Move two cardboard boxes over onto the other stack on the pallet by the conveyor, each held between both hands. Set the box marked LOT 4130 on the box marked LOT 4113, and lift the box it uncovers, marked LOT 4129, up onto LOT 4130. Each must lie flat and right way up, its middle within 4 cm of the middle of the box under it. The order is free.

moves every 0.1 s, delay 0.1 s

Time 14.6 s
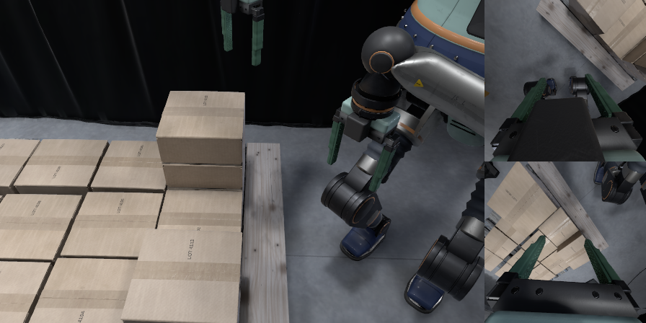C543 R498598439500600500569500428080e520501495 L547619367500600500431500573080e609576336

hold
R491501506501497501500 L497500505500504503500
R478503515502492503500 L493499514501509508500
R470503522503489504500 L490499519501513511500
R468503524503488505500 L489498520501514511500
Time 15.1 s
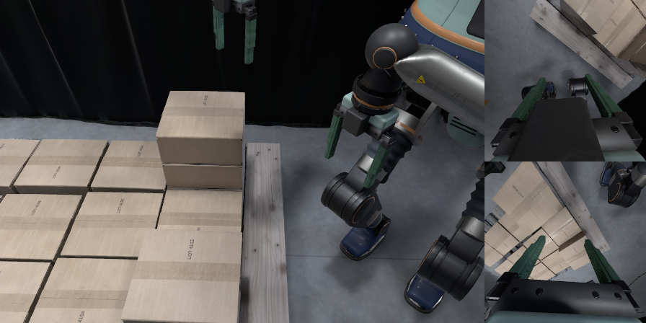C543 R492599443498600502574503433080e520501495 L546619371492600501438494579080e610577336

R468502524503487505500 L488498520501514511500
R469502524503487505500 L487497520502513512500
R470502524503488505500 L487496520502514512500
R470502526504488505500 L487496520501514512500
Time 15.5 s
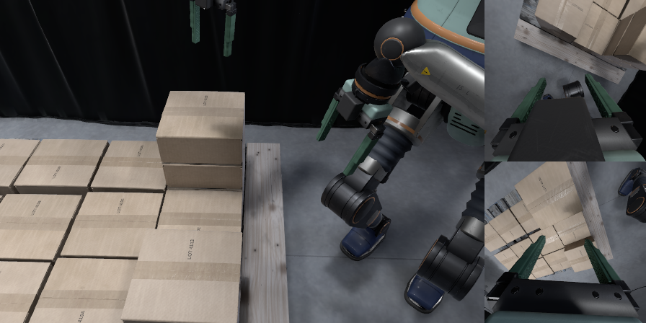C543 R478600454490599505585511449080e521500496 L540618380476597506458484589080e611578336

R471502526504488505500 L487495519501514512500
R474501525503488505500 L487495519502513511500
R474501526503488505500 L486495518501514512500
R474501527503488505500 L486494518501514512500
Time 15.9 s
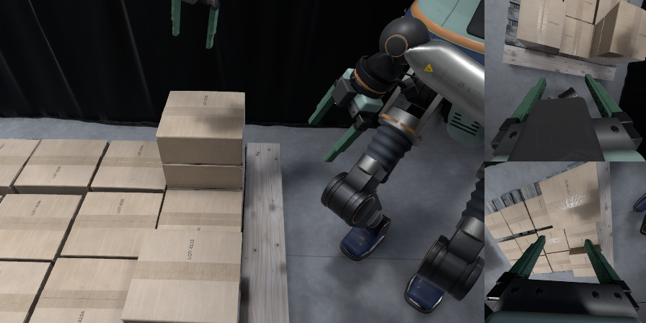C543 R466600465482598507592519466080e522500497 L534615389461591514481477595080e611578336

R476501527503488505500 L486494518501514512500
R477500527504487505500 L486494518502514512500
R477501527504487505500 L486494517502514512500
R479502527503488505500 L486494516501513511500
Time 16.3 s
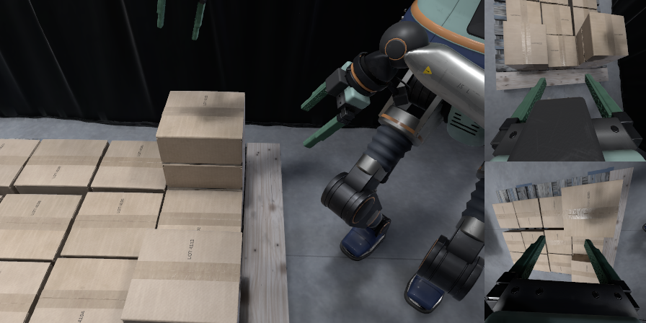C543 R455601477474596508595527485080e523501498 L528613396450583526506474596080e611578336

R480501528503488505500 L485494517501513511500e496495497
R481500528503488505500 L485494516502514512500
R482501528503488505500 L485495515502514512500
R483502528504488505500 L486496515501514511500
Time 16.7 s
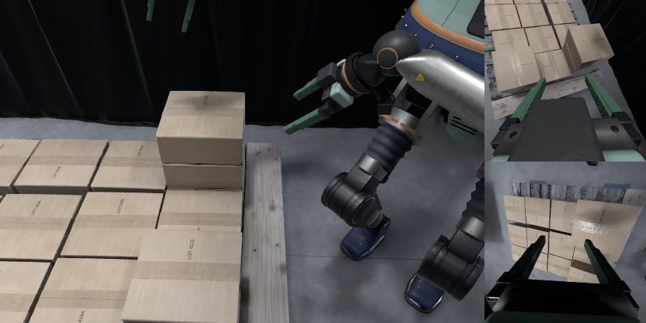C543 R447601489466594506594534504080e523503500 L522610403443573538531476592080e610576335

R484502528504488505500 L486495515501514511500
R485502527503488505500 L485496514501514512500
R486502528503487505500 L485497514502514512500
R488503529504487505500 L485497514502514512500
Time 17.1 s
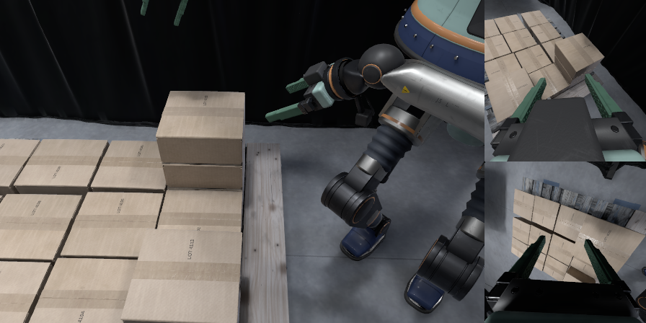C543 R440602501458591504589540522080e524507502 L515609410441562552553482583080e607574335

R489504528504487505500 L486498512501514512500
R490504528503488505500 L486499511501514511500
R493503521502491503500 L489499508501510508500
hold
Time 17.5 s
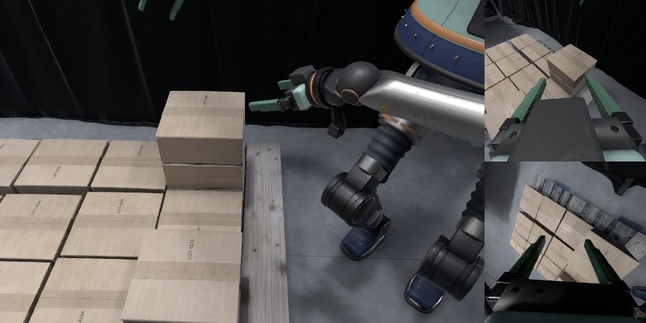C543 R435604514451587499580545540080e525515504 L509608416444550565572491569080e601568336

R500500501501499501500 L499499500500501501500
L500500499
hold
hold
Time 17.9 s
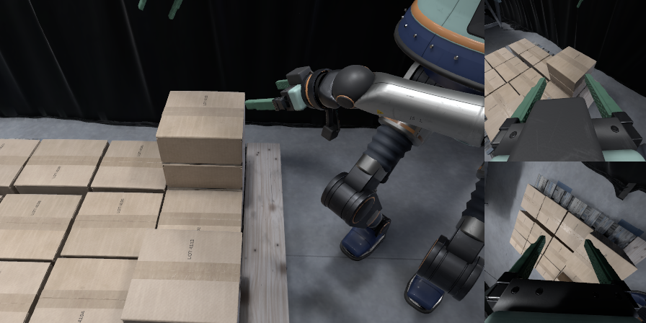C543 R435604514451587499579545541080e525515504 L508608416444550566573492568080e601568337

R500501500 L500502500
R500505500e499505499 L500505500e499503498
R500511500e499511499 L500510501e499509498
R500515500e500516500 L500516500e500516499
R500519500e500520500 L500520500e500520500
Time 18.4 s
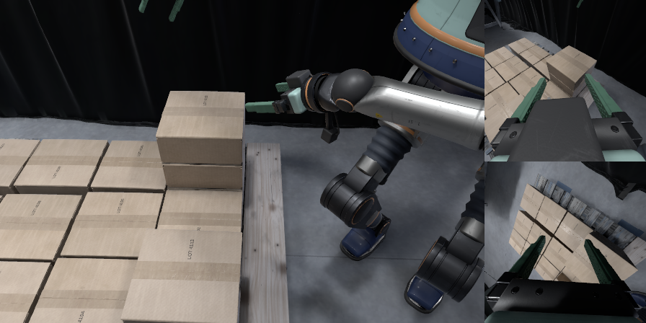C543 R435607514451587499579545541080e524517504 L508610416444550566572491568080e600570336

R500524500e499524500 L500524500e501523501
R500527500e498525499 L500527500e501523502
R500524500e499523499 L500523500e501521501
R500521500e500521500 L500521500e500520500
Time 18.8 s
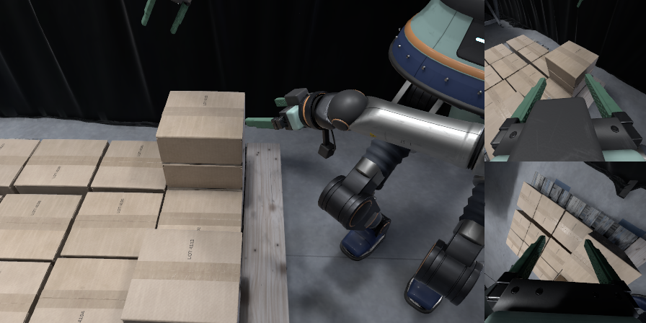C543 R435617514451587499579545541080e524527504 L508621416444550566572491568080e601580337

R500520500e500520500 L500520500e500520500
R500521500e500521500 L500521500e500521500
R500521500e500521500 L500521500e500521500
R500520500e500521500 L500520500e500521499
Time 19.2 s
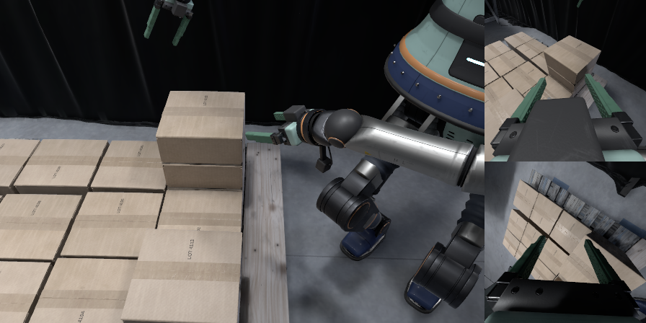C543 R435626515451587499579545541080e524536503 L508630416444550566573491568080e601589337

R500520500e500521500 L500520500e500521499
R500521500e500522500 L500521500e500521500
R500521500e500521500 L500521500e500520500
R500521500e499521500 L500521500e500521500
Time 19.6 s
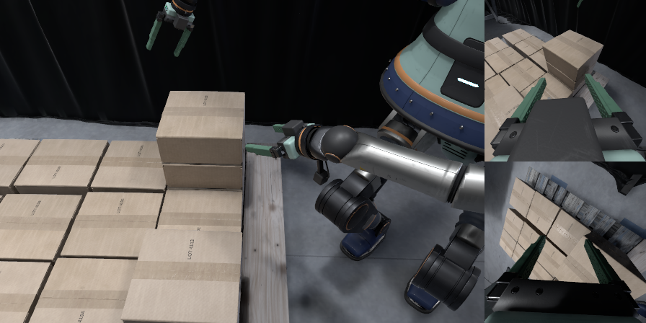C543 R435635515451587499579545541080e524545504 L508639416444550566573491568080e601598337

R500521500e500521500 L500521500e500521500
R500520500e500520500 L500520500e500521500
R501520500e500521500 L500520500e500521500
R500521500e500521500 L500521500e500521500
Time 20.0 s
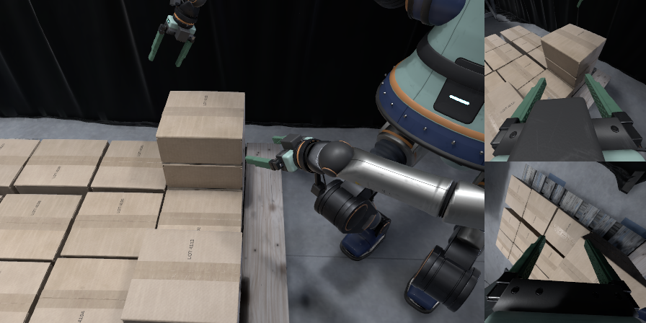C543 R435644515451587499579545541080e524554503 L508648416444550566573492568080e601607337

R500521500e500521500 L500521500e500521500
R500521500e500521500 L500521500e500521500
R500519500e500520500 L500519500e500520499
R500514500e501517501 L500515500e499518498
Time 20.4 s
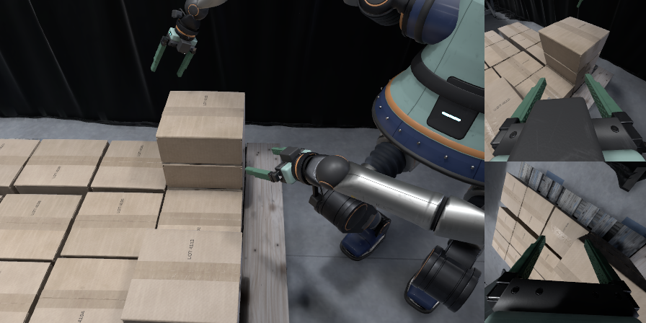C543 R435654515451587499579545541080e524564504 L508657416444550566573491568080e601617337

R500509500e501512501 L500510500e499513498
R500504500
hold
hold
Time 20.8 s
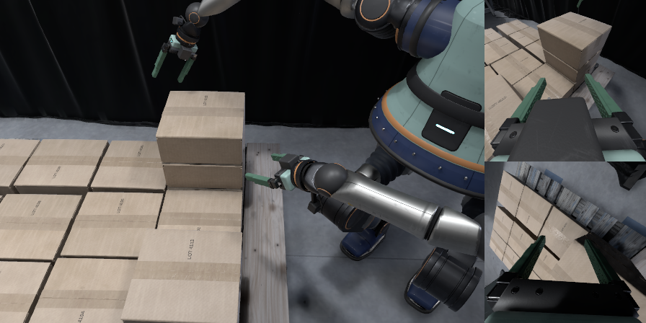C543 R435658515451587499579545541080e525569504 L508662416444550566573491568080e600622336

hold
L500501500
hold
Le498496497
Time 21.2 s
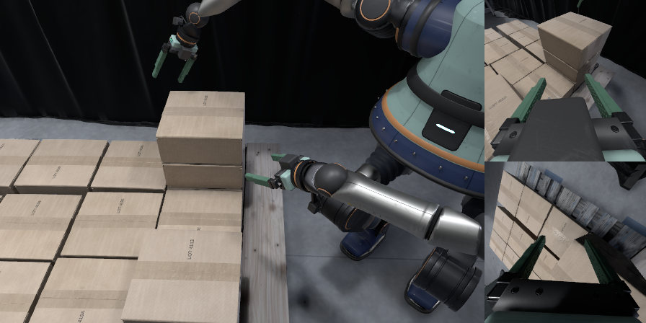C543 R435658515451587499579545541080e525569504 L508662416444550566573491568080e600622336

Le495490495
Le493488494
R502509501499500496500 L500502501
R506522502497499492500 L499505502
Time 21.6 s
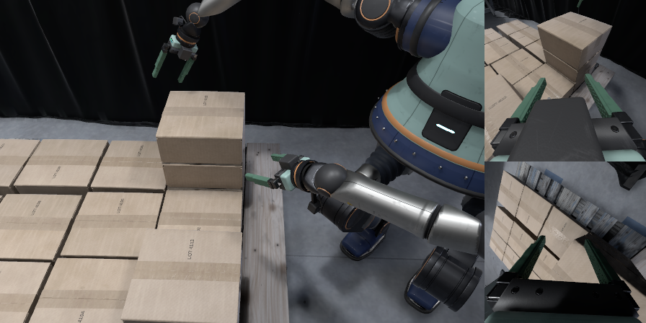C543 R435658515451587499579545541080e525569504 L508662416444550566573492568080e598618335

R507530501497499491500 L499506502
R506531499497499492500 L500505502
R507531496497499492500 L500504502
R508529495497499492500 L499505502
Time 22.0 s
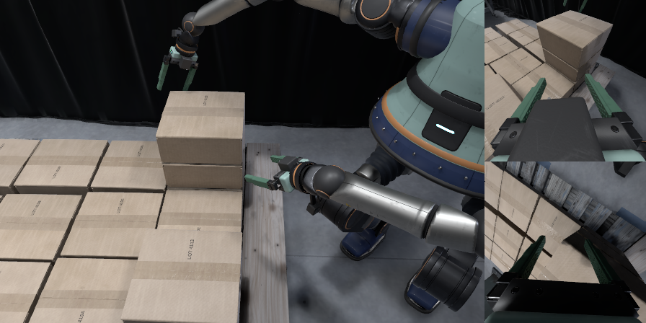C543 R438671515463593494584536541080e520579500 L508664416444550566573491568080e598619336

R514520493497501491500 L499506502
R520511492497503491500 L499506503
R528503493496506491500 L499507503
R539501490495509489500 L498508503
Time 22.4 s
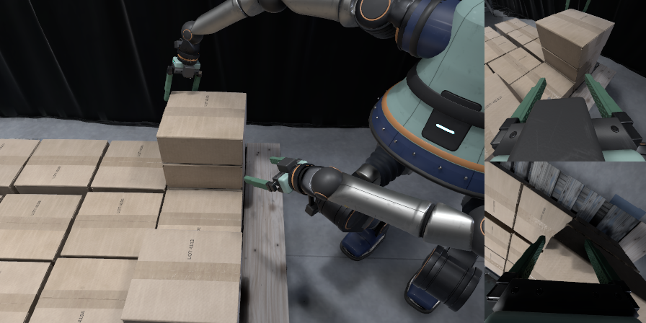C543 R444678512474596490589528537080e518585497 L508666418444550566573492568080e598620338

R544499488494512488500 L498509504
R545498487493513488500 L498509504e498500507
R541497484492512489500 L499510504e498500507
R535497479492510489500 L498510504499499499500e500503509
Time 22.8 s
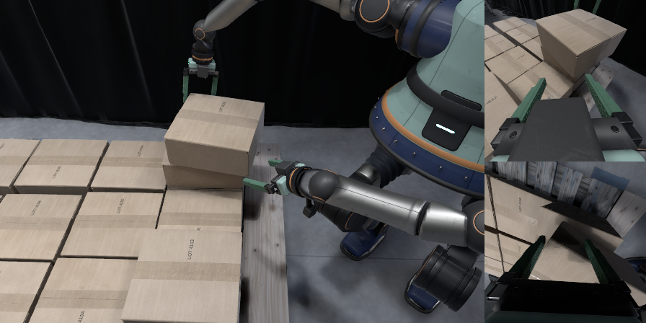C543 R463677507488598485597515518080e522574502 L507670419444550566573492568080e598621341

R526497474493506491500 L498510504e499504509
R518498470495503494500 L498510503e498502508
R510498476497501497500 L499507503e499500506
R503499488 Le500500503
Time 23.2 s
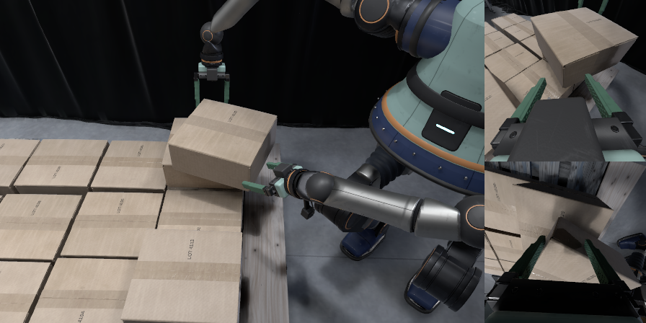C543 R473676496497597477599506509080e525568504 L506675421444551565572491569080e597623345

hold
hold
R501500496498501500500 L498500507500500502500e496497504
R503501494498502500500 L497500515499500503500e493496510
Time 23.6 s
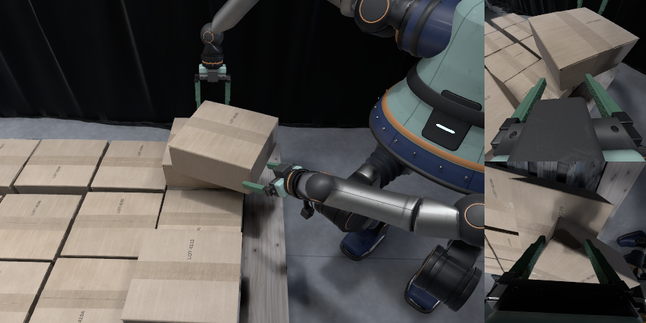C543 R473676495497597477599505509080e525567504 L506675421443551565572492569080e597623346

R506501489 L499499515e495497509
R507500484499501500500 L501500510e496497505
R508501481499501500500 L501500505500499501500e496494500
R509502478498502499500 L502499506500499500500e496492498
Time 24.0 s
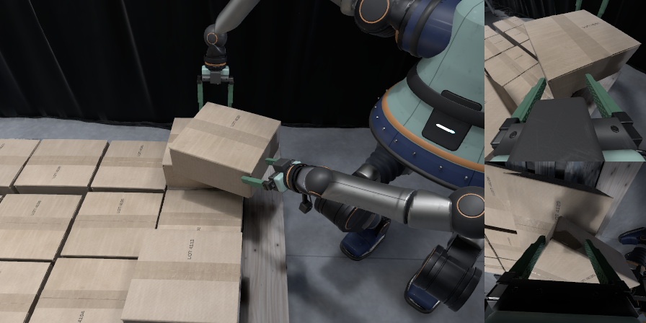C543 R476676492496597477600506506080e526565504 L505675425441550564571494570080e595621348

R510502477497503499500 L504499508500498500500
R508502479496504499500 L506496511501499500500e501501500
R510500479495505498500 L505492513502499500500e504506502
R508495480 L502486515502498500500e505508504
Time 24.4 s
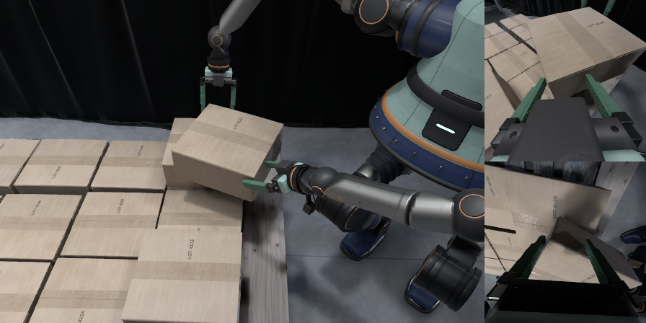C543 R478675489494598479600507503080e526562504 L506676423439551560568495573080e595620346

R507485482495503498500 L500476516e504507504
R505477483 L497467516e503504504
R505483484 L496474517e501503508
L496485517
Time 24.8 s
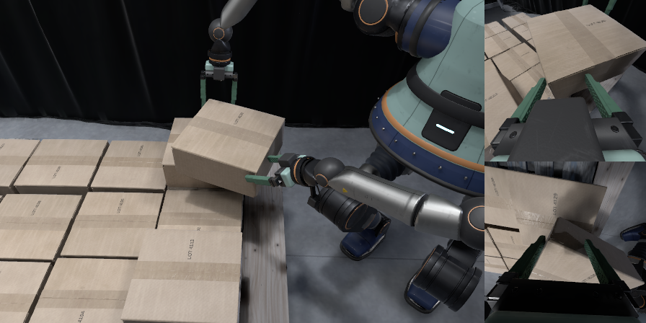C543 R478669489494598480600507502080e529556504 L507670423439553558566495575080e597622343

hold
hold
hold
R502499478 L496489510504500503500
R499499471495501498500 L496489503504499503500
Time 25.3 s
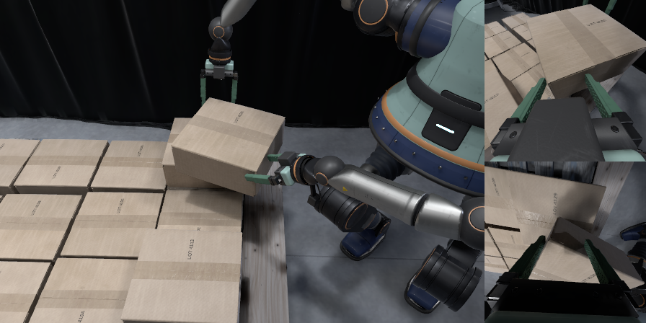C543 R478669489494598480600507501080e529556504 L507670423439553558566495575080e597622343

R496499464495500498500 L494490496504498503500
R495499460495499498500 L493490492503497503500
R493498452494498499500 L492490485503497503500
R491498445494498499500 L491491479503496502500
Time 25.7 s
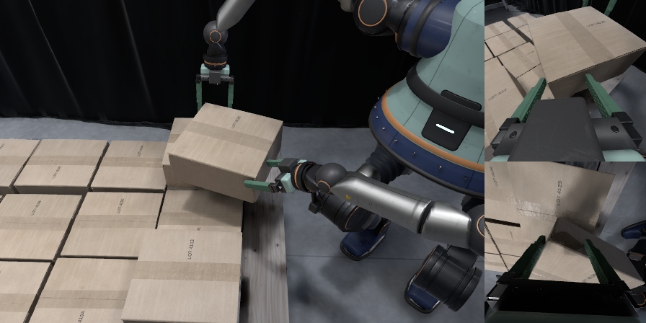C543 R475669480495598480600506504080e526558503 L506669416437552557564495577080e599622339

R489499440495497498500 L490491475503496502500
R488499438495497498500 L489491473503496503500
R487498435494497499500 L488491470502495503500
R487497435494496499500 L488492470502495503500
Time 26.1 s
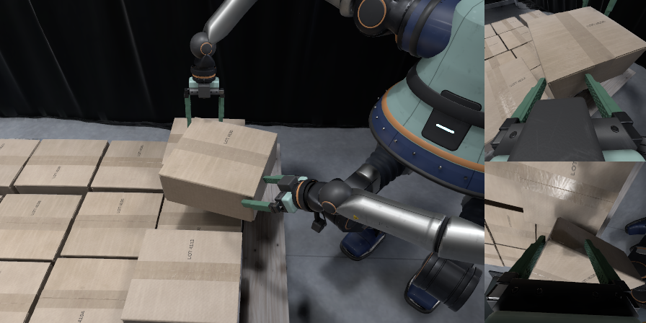C543 R469669462497598480599505510080e521567501 L504669399433553553559494581080e602619330

R487497435494496499500 L486492470503495503500
R487497435494497499500 L486493469502496503500e497485489
R488497434494497499500 L486491469502495503500e498487491
R487496433494496499500 L486492468502495503500
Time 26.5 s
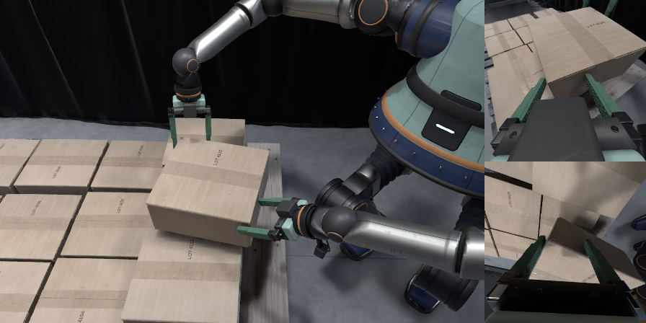C543 R462669440499598480598505518080e516590494 L501669380430553548553494585080e603613321

R488496434494496499500 L485492469502495503500
R488497434495496499500 L484493469502495503500
R490497434495496499500 L485493469502495503500
R490496435494496499500 L485494471502495503500
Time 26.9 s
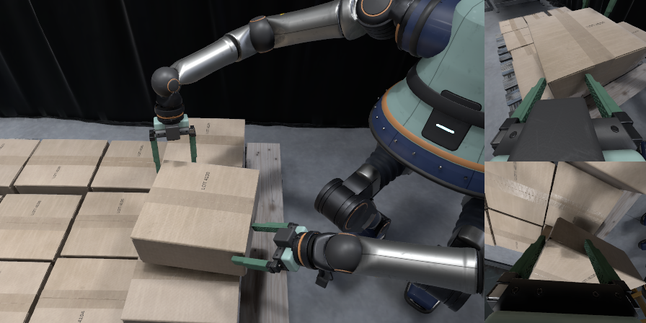C543 R454669418501598480597505525080e509604474 L498668361426552542546494589080e607613318

R493497443494496499500 L486495477502496503500
R495499451495497499500 L487497483502496503500
R499505460495498499500 L487501490
R501511467 L487507495
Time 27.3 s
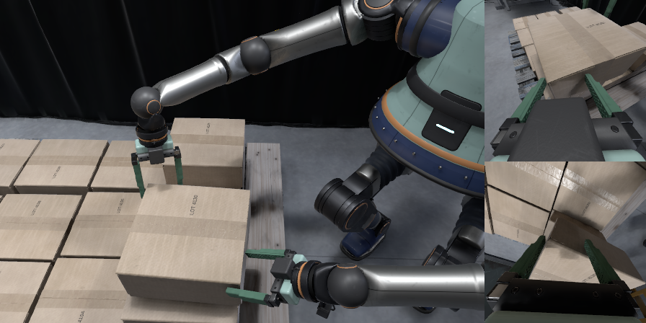C543 R448670399502598479595505530080e505605453 L495669345423552537541494591080e609617319

R504513476 L489509504
R505510483 L491507509
R503507490 L496503509
R500505495 L501502505
